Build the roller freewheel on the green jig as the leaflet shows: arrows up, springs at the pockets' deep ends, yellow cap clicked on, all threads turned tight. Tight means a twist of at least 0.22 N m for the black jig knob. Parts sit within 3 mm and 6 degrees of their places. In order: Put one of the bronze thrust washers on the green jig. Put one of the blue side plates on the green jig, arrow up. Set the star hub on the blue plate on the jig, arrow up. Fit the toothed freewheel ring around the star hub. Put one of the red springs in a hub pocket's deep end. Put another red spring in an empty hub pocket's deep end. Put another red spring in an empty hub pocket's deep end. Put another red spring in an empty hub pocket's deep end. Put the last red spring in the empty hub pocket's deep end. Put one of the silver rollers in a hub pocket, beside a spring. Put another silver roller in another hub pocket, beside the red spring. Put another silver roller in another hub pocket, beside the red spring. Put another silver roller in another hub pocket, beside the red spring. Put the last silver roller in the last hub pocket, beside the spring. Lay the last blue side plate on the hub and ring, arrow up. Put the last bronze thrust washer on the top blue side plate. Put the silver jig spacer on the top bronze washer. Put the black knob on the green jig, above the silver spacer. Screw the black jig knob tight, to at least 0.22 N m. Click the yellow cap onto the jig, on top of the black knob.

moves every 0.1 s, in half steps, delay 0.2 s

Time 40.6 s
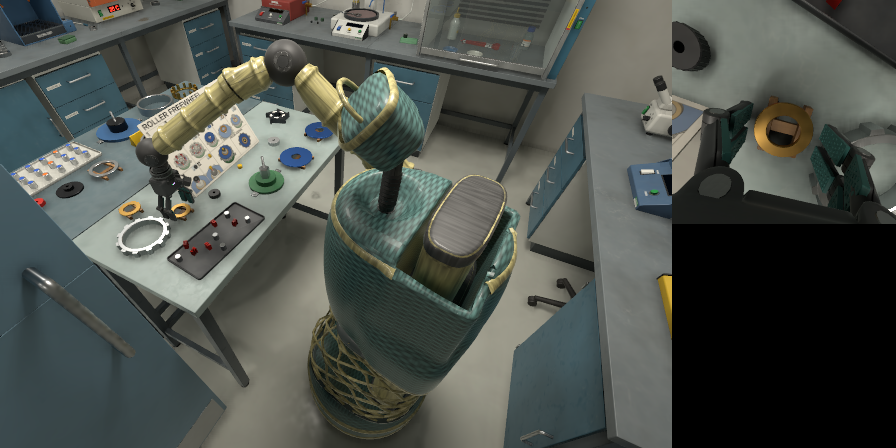C547 R368704457500600500465500406083e472589482

R500498500500500500476
hold
R500500500
hold
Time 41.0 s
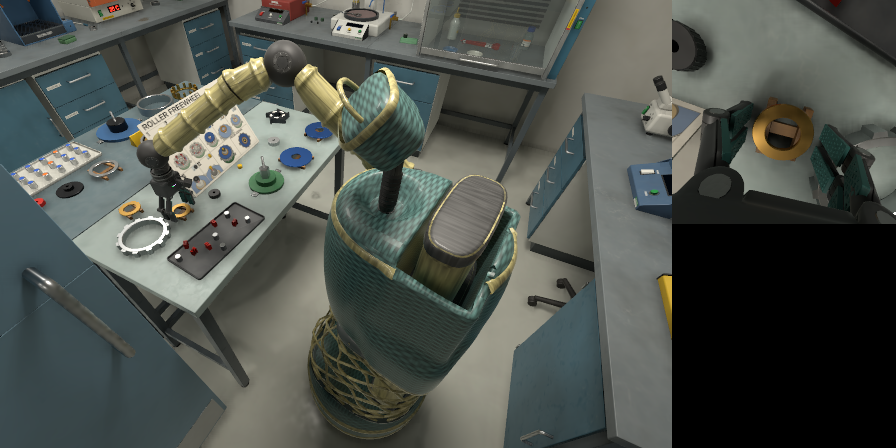C547 R368705457500600500465500406081e472589481

hold
hold
R502480499500498500500
R505458502500494500500e518486513
R519432512500488500500
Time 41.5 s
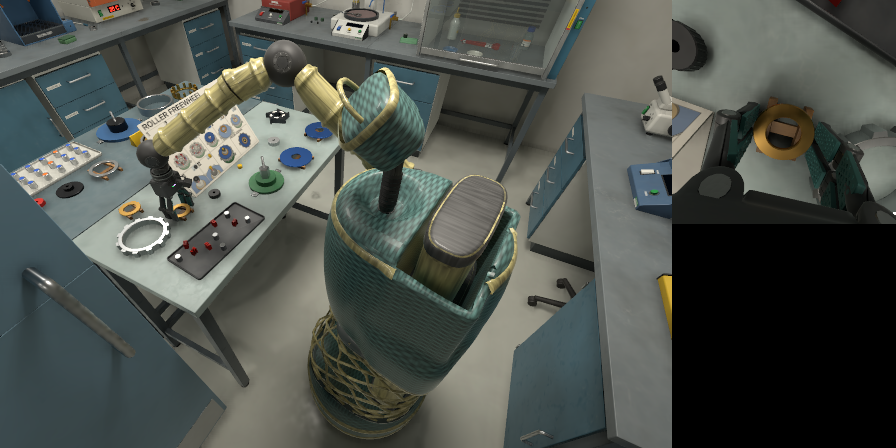C547 R368705457500600500465500406070e472589481

R536420523500482500500
R556422534500476500500
R572434543500474500500
R582446552499474498500e584464564
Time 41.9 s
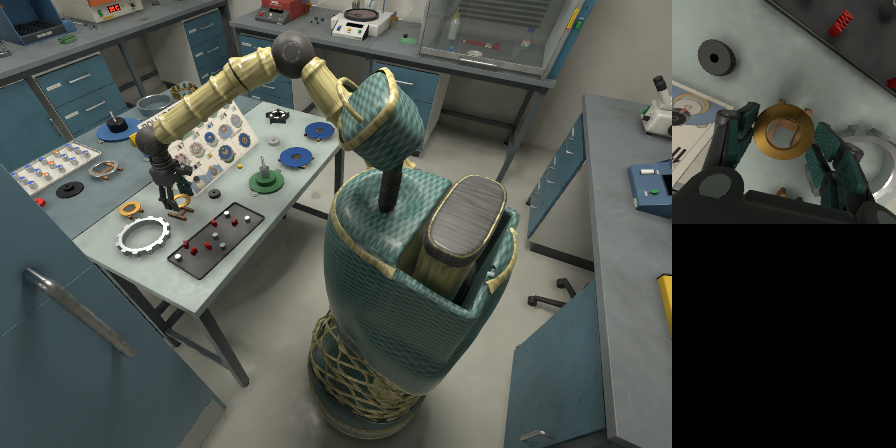C547 R372692460500600500473500404070e479583485

R587456555499474498500e586472568
R590466556499474498500e588476563
R591470555499474498500e591480560
R591474555501474497500e593486559
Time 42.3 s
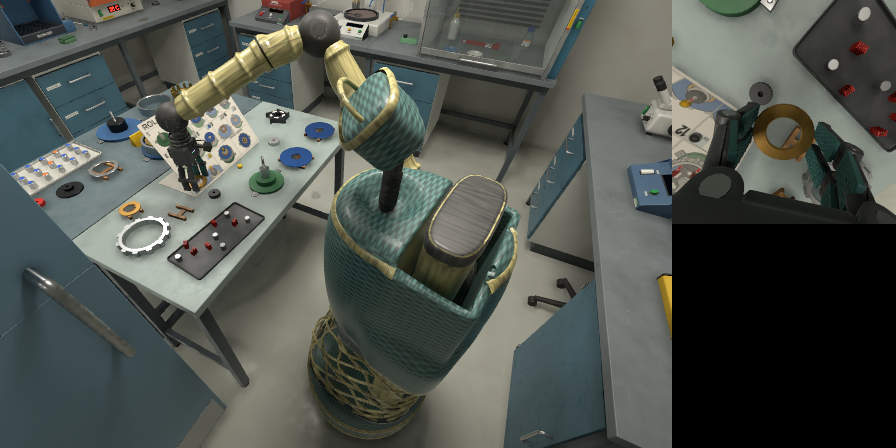C547 R389680471499600500492500400070e497575498

R592476557502474499500e595490558
R593478559500476500500e597496558
R593480559499476498500e597502558
R593484559501474497500e598508555
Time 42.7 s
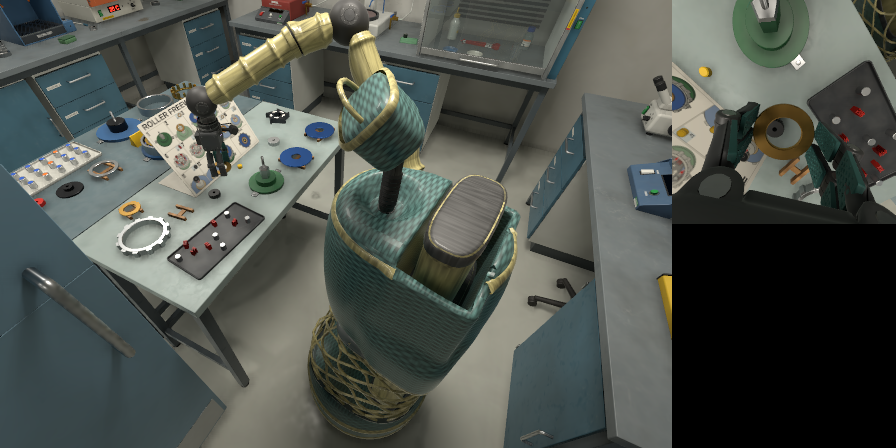C547 R409674483499600500512500401070e518571511

R590488558501474497500e596512551
R581494551501476497500e585516545
R567502541501480497500e570518538
R545514528501486497500
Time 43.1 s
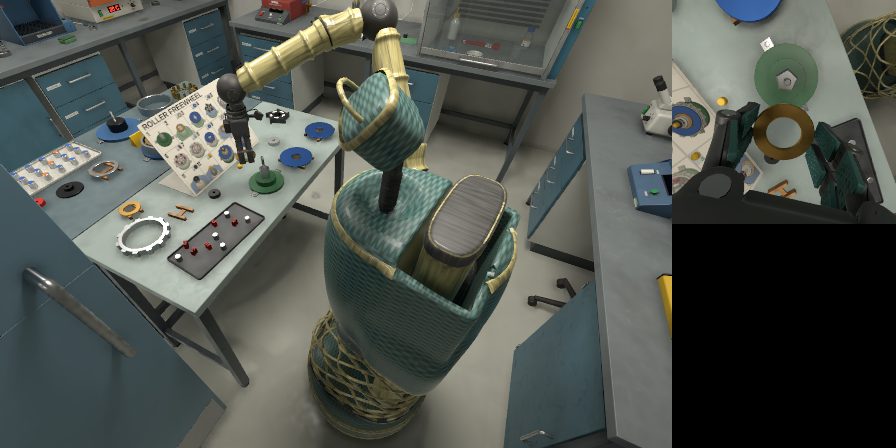C547 R431670497499600500533500406070e544573525

R525530516500490500500
R509550507500494500500
R503562501
R499554498
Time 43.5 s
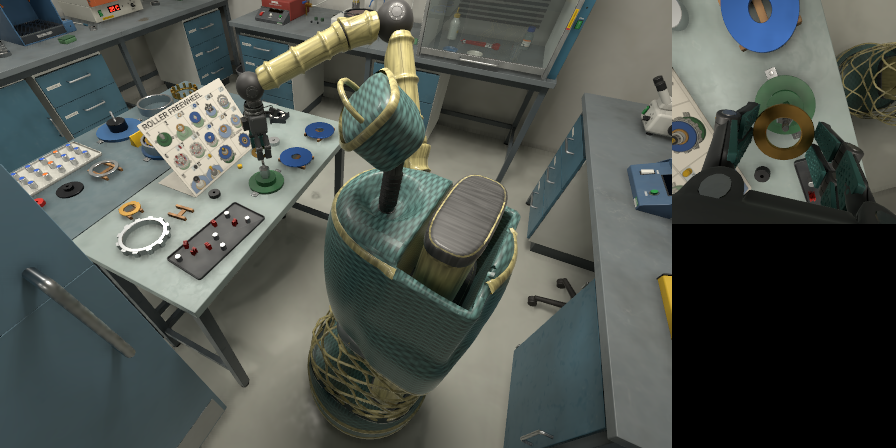C547 R440674502500600500542500409070e550576530

R499536498e485510510
R500518500e493508509
hold
hold
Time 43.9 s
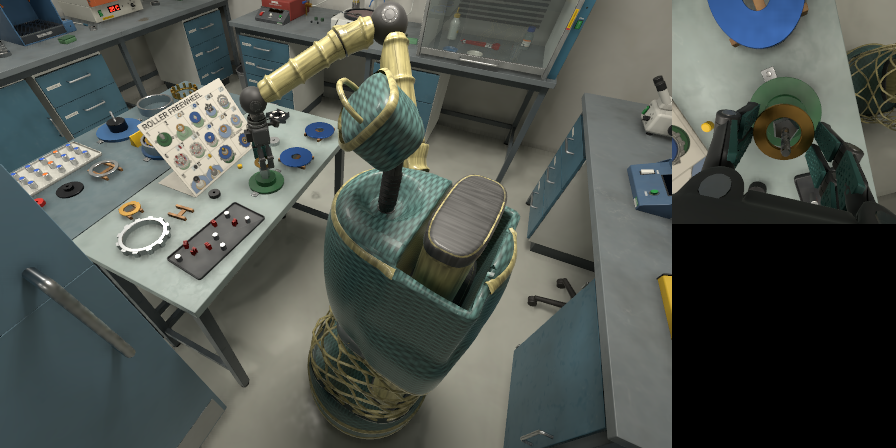C547 R440685502500600500543500410070e547578532

hold
hold
R497508493
R496518489
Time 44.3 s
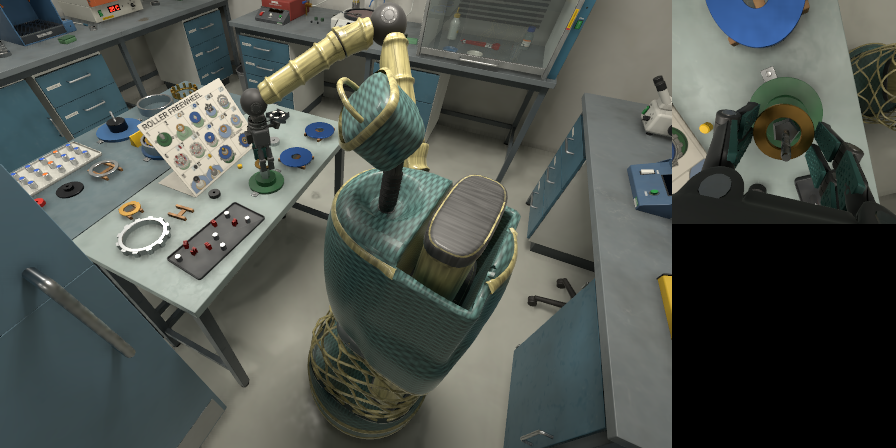C547 R440686502500600500543500410070e546579532

R496520491
R499514496
R500514500
R500516500
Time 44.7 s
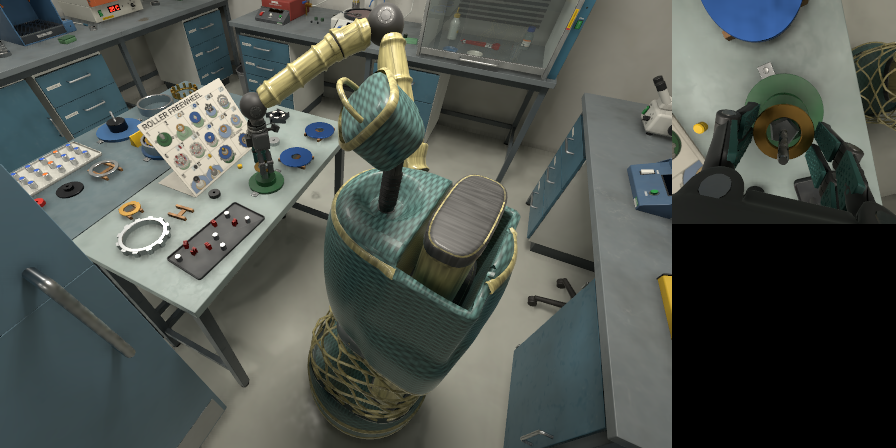C547 R439689501500600500543500410070e544579531

R499528498
R499538498e481514507
R500536500
R500526500
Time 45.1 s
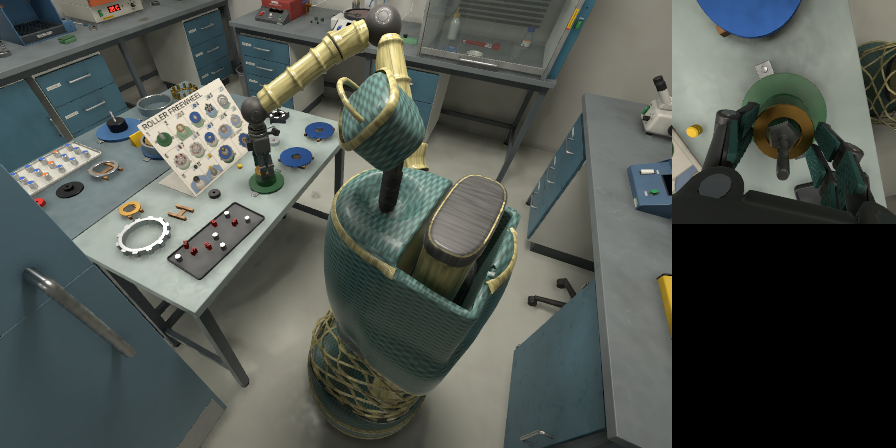C547 R439694501500600500543500410070e541581532

hold
R499502498
hold
hold
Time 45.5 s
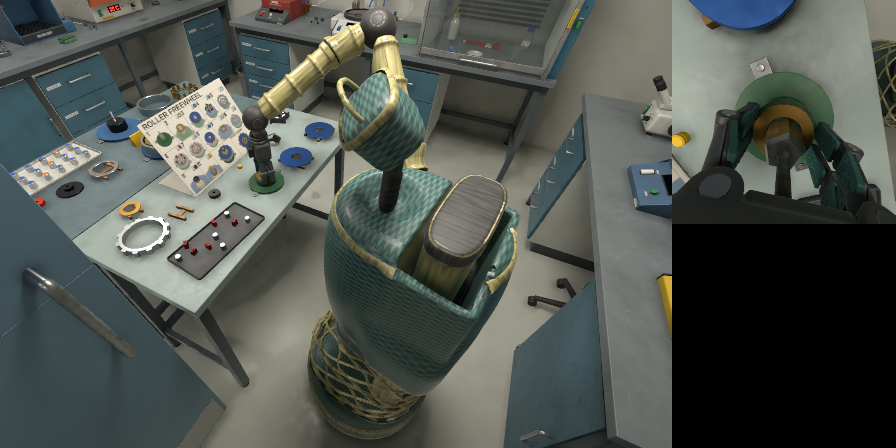C547 R439699501500600500543500410070e539582533

R500498500500500500510
hold
hold
hold
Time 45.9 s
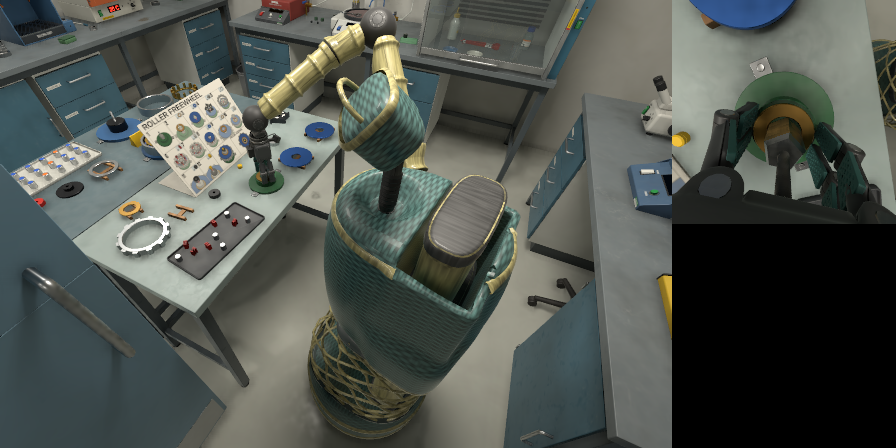C547 R439699501500600500543500410078e539582533

R500498500
R500482500
R500464500499502498500
R503442501495504498500
R507428508490508495500e538502511
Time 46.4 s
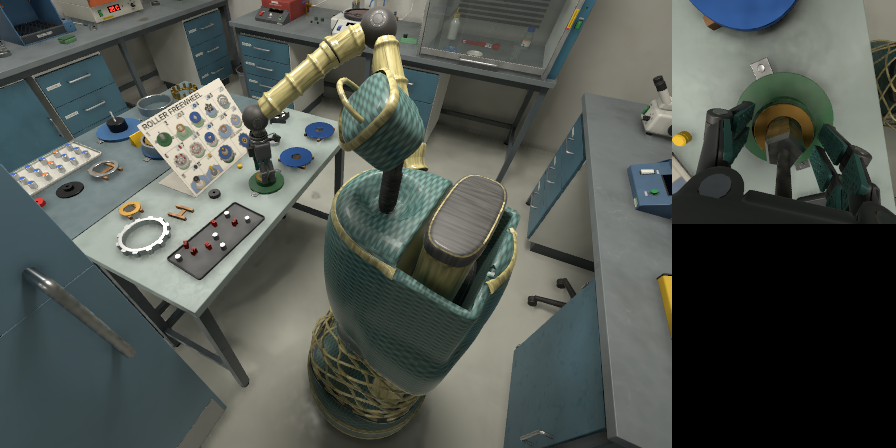C547 R439698501500600500543500410080e540581533

R514418525483512494500e549512522
R522418541478514491460e556520528
R528428558475516490460e560530535
R536444572473518491460e560538539
